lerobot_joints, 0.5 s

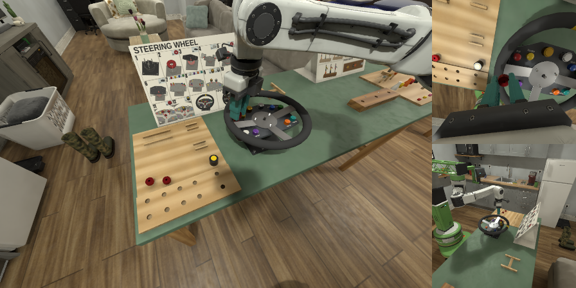R joints 55 94 -82 120 97 -95 -139, 801 -25 164, 0 1 -100, 41 -91 -1, 23. Torso joints 380. Base. Camera 512 166 439, 58 -24 -78, -39 -92 0
{"j1.pos": 55.0, "j2.pos": 93.5, "j3.pos": -81.7, "j4.pos": 119.9, "j5.pos": 97.4, "j6.pos": -95.2, "j7.pos": -138.7, "grip.pos": 24, "t1.pos": 380.0, "forward.pos": 0.0, "left.pos": 0.0, "turn_left.pos": 0.0}

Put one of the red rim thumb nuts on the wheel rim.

{"j1.pos": 61.8, "j2.pos": 91.4, "j3.pos": -83.7, "j4.pos": 113.5, "j5.pos": 93.8, "j6.pos": -95.0, "j7.pos": -162.5, "grip.pos": 14, "t1.pos": 375.4, "forward.pos": -0.1, "left.pos": 0.0, "turn_left.pos": 0.0}
